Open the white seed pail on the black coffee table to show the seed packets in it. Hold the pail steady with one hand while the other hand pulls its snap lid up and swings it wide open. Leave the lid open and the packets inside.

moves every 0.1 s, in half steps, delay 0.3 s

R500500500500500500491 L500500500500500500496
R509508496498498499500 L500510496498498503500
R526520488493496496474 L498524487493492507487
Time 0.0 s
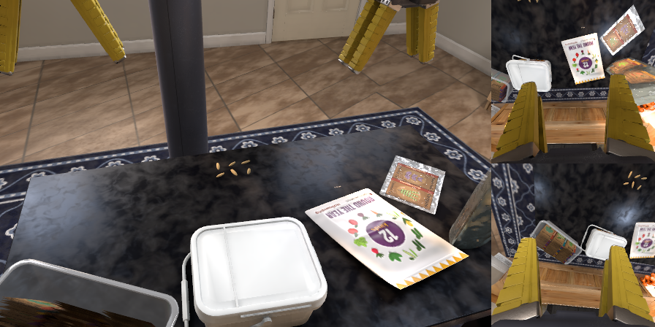C540 R439553367500600500594500534110e359499397 L561561392500600500594500534110e601511468

R547538480488494493500 L498544480487486513500
R564552471482492491460 L496562472481480519479
R574562468478490489467 L496572467479478522500
R576564467478490486464 L495574466478476521491
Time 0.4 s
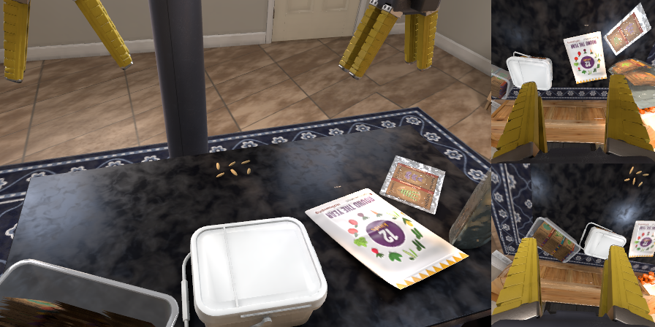C540 R443556365502600497594499535105e361501397 L561565390496600497593505537106e601513469

R574566468478490486500 L493574465476476523500
R574568468477490488476 L493576465476476523490e472568539
R573570469477490488500 L492578463476476523500e464570536
R570570470476490485477 L491578464476476523492
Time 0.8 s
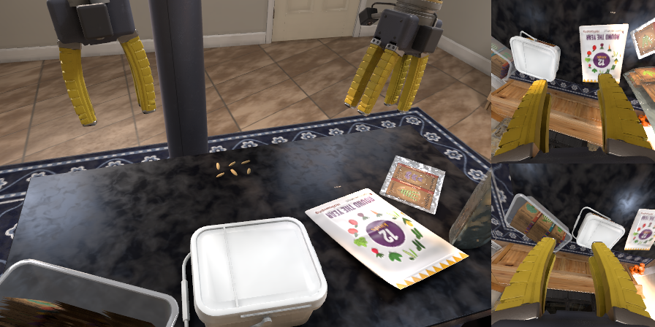C540 R459569359511598484591497542054e371514399 L560580383483597481583525550081e598524475

R567572471476488485500 L491578464476476523500
R567576471475488487480 L490580463476476520494
R565578474475490487500 L487580464476476520500
R561580476475490487489 L485582463476476523495
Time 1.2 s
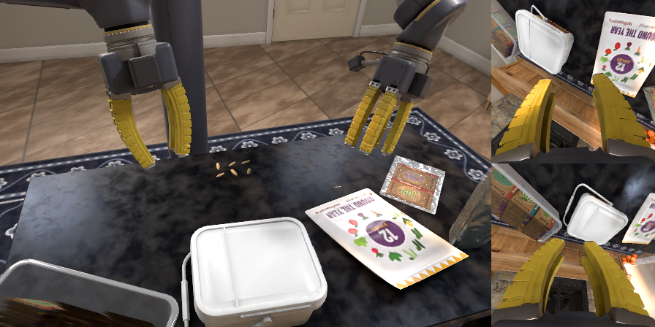C540 R474584352521593471587496549026e382527404 L558596375471588463568546557067e591538482

R556584478475490487500 L484584462476474523500
R553586478476490485494 L482586461478474521500
R544582485480490487500 L480580464479476520497
R532572489481490489500 L482572468481480516500
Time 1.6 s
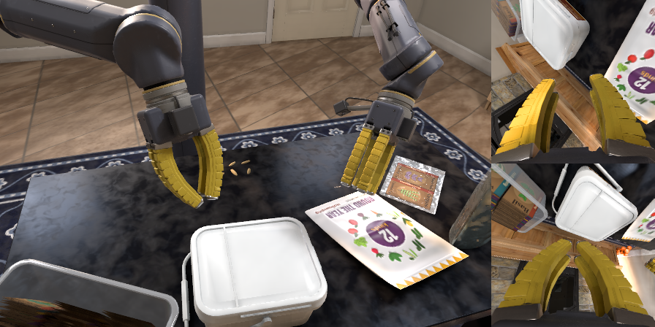C540 R487601346531585458582498557005e392537410 L556613367465575444548565558058e580550485

R523560493484492492500 L482560475485484512500
R515546495487496494500 L486544480489486510500
R510528499493498496500 L491528488494492506500
hold
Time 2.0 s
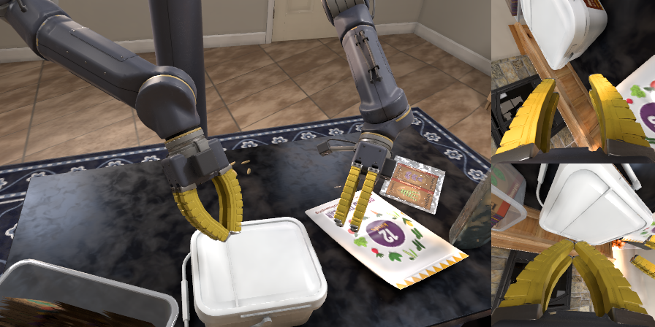C540 R496618343541576450578499563000e402544416 L552630360465562430529579554056e564560482

L499502497498498499500
hold
hold
R498504499 L498500499
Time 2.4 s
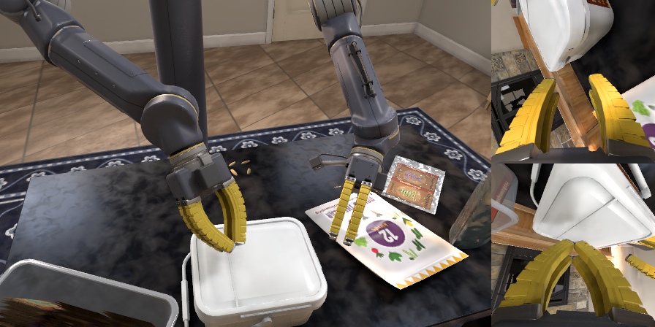C540 R498622343543573448577500564000e406547419 L550634358466557426524582552056e556562478

R499516497 L491504492
R501530498 L481506481
R501532498 L471508471502500501500
R500528500 L465508465
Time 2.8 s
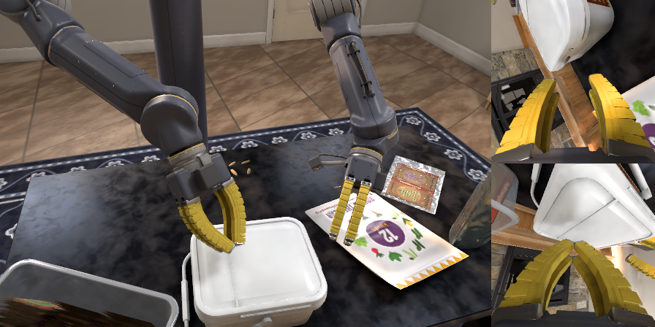C540 R497623343543573447577500564000e406547419 L550635358466557425524582552056e556562478

R501524503 L466506467
R500524504 L471504471
R498524503 L477502476
R499528506500500500500 L480500479
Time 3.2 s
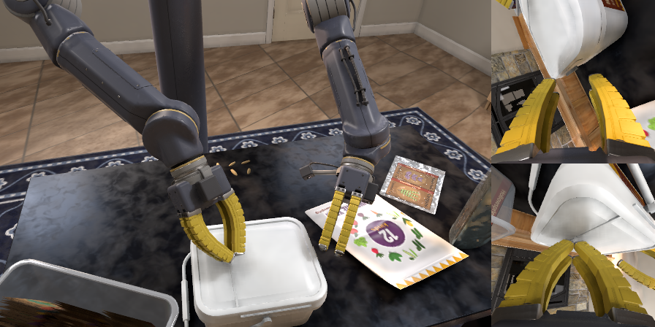C540 R498629342543573448577500564000e411548421 L544636351466557426524582552056e550561471

R498534508 L487502487
R496540510 L490502489
L495502492
hold
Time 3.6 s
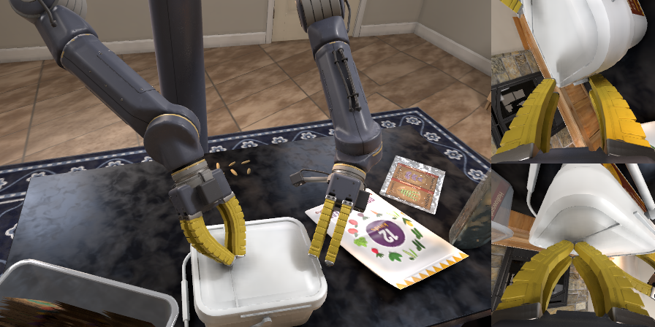C540 R498631342544573447577501564000e412548422 L539636347466557426524582552056e545559464

hold
hold
R495544511 L499500497
R498550511 L498498496
R500552512 L496492495
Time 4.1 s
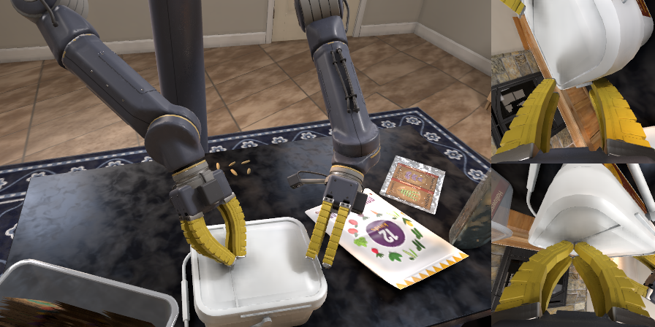C540 R498631342544573447576502565000e413548422 L538636346466558426524582552056e544558462

R501552514 L496486495
R502552515 L496480495
R502552515 L495474497
L494468494501500503507
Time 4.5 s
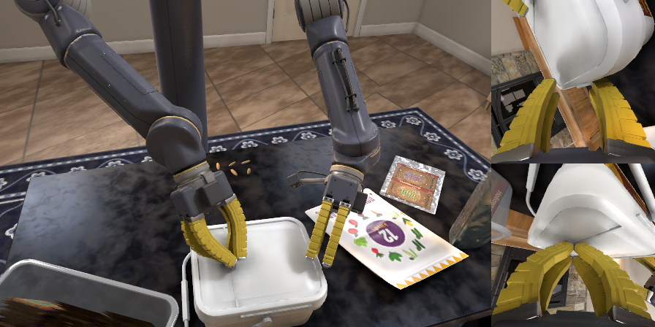C540 R499632342543573447576502565000e415548422 L538636345466558426524582552056e544558463

L493472496
L493476496
R501550514 L493476496
L495480497
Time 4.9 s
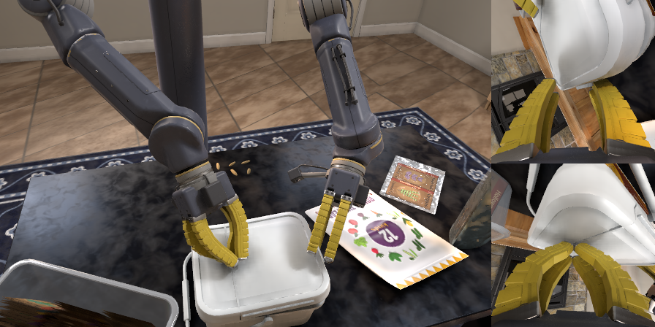C540 R499632342543573447576503564000e416547422 L538632346467558425525582552056e548559466

L498482496
L499490497
R500552516
L501500498
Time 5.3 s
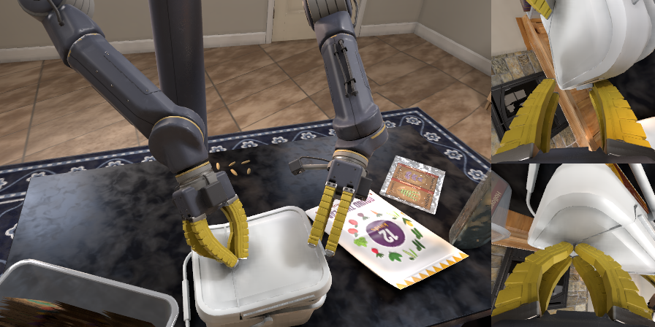C540 R499632342542573447577502564000e416547422 L537626345466558426524582552056e551559468

hold
hold
hold
hold
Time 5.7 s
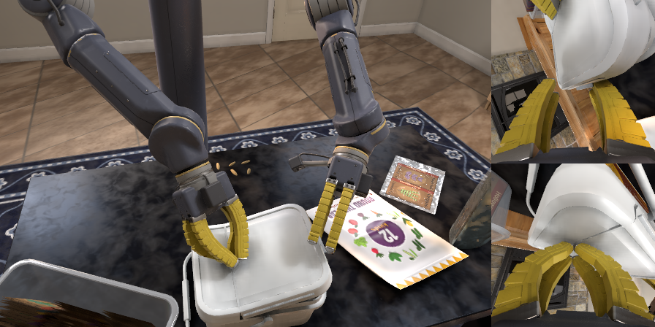C540 R499632342542573447577502564000e416547422 L537625345466557426524582552056e552559469

L502504497
L503506495
hold
hold
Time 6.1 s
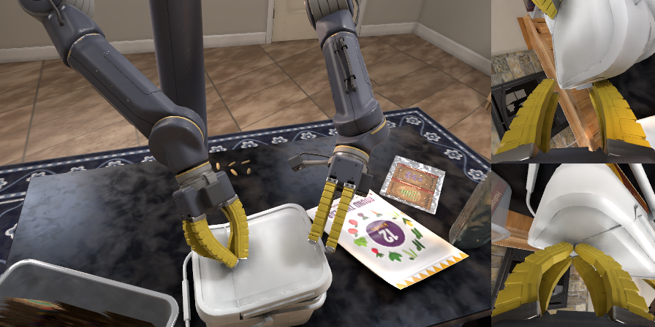C540 R499632342542573447577502564000e416547422 L537625345466557426524582552056e552559469

hold
R497532512e509504505 L504504498
R496514507 L505506499
R495498501
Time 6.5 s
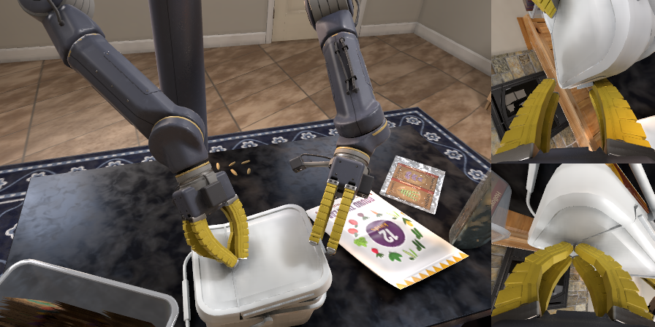C540 R499632342542573447577502564000e416547422 L538625345466557426524582552056e552559469

R493484500
R483478513496500495500
R470476531493500493500 L500500500
R448486550491500492500
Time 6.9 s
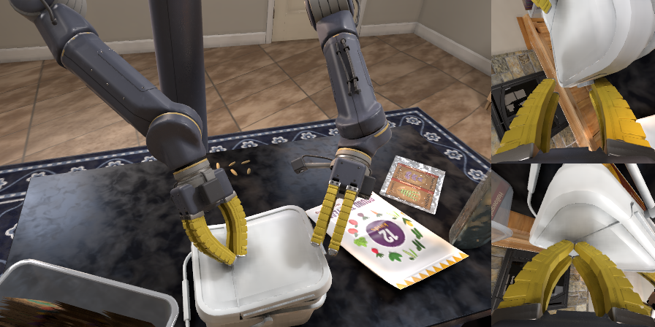C540 R498630343543574448577500564000e413547421 L538626345466557426524582552056e552559468

R438492563489500491500
R430502572487500490500 L500498500
R435510568487500490500e410544574
R455528547489500491500 L499496502
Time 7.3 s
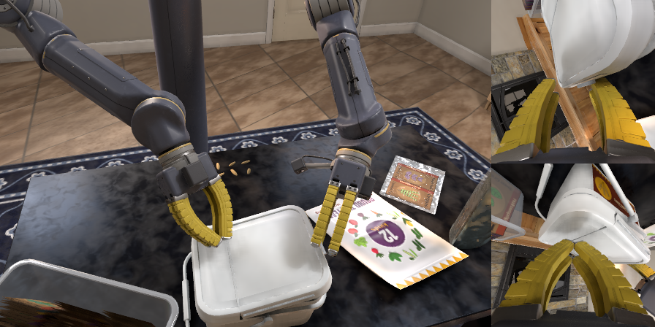C540 R490627350546569444577500563000e398553425 L538626345466557426524582552056e552559468

R479540522491500492500 L497494501
R499542502493500493500 L497488501
R508534491 L494478499
R508518491497500498500 L489466498
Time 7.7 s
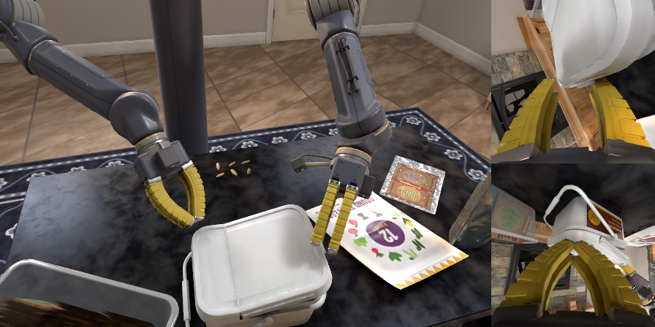C540 R479631362550562439577500563000e381562439 L538625345466558426524582552056e552559469

R503506495498500499500 L482454496500500500510
L466440494
L451432491
L440432491502502501500
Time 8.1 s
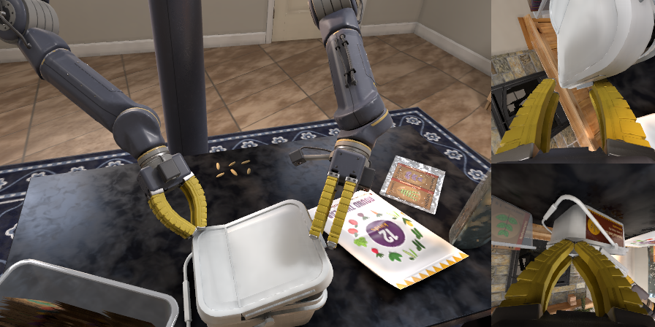C540 R480636361552558437577500564000e386565443 L536619345466558426524582552056e554559471

L430440492502502501503
L423450493
L418460492500500500493
L421472491
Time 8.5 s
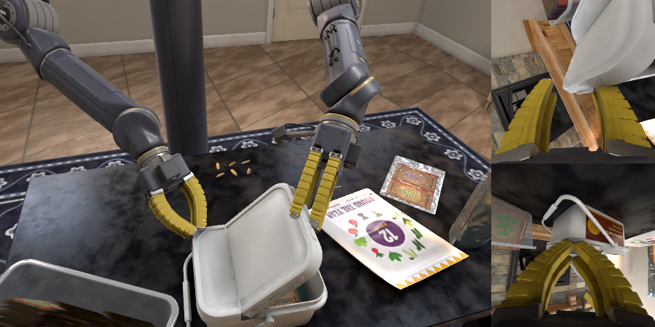C540 R480636361552558437577500564000e386565443 L526605343466558426524581553067e554560472

L423480493500502500500
L424492494
L427500493
L429510494
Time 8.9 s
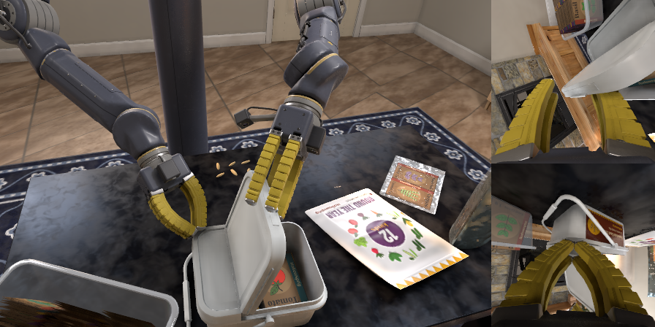C540 R480636361552558437577500564000e386565444 L509597341466558427524581553061e546562470

L432516492
L440522491e458500484
L447524491501500498500
L458524493
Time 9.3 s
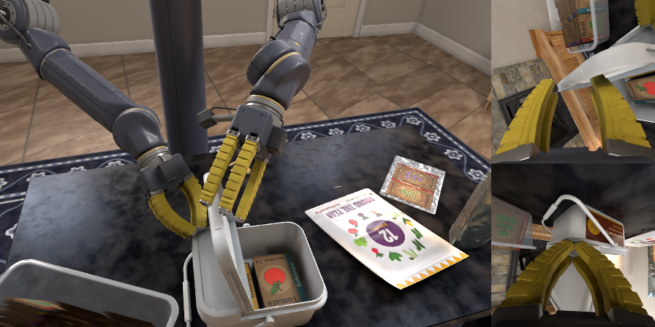C540 R480636361552558437577500564000e386565444 L493598340465558427525581553061e535564467

L464522494
L473520498
L480518497
L487512499
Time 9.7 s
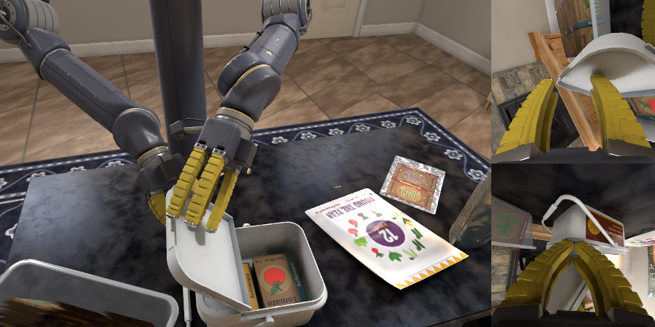C540 R480636361552558437577500564000e386565444 L482603338465559427525581553061e526564465

R499504502 L496504500
R494496506 L515490502
R490490513 L535476507500500500506
R483482525 L562466514
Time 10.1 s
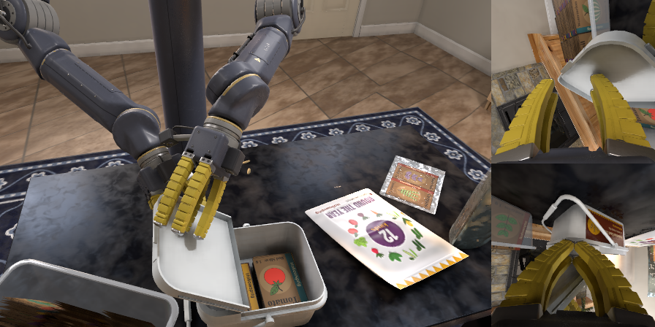C540 R480636361552558437577500564000e386565444 L479606337465559427525581553061e522564463

R476480532500500500540 L580464518502500501512
R473482537500500500540 L592466521
R472486539500500500540 L596470523499502502515
R473486540500500500540 L596474523e587490527
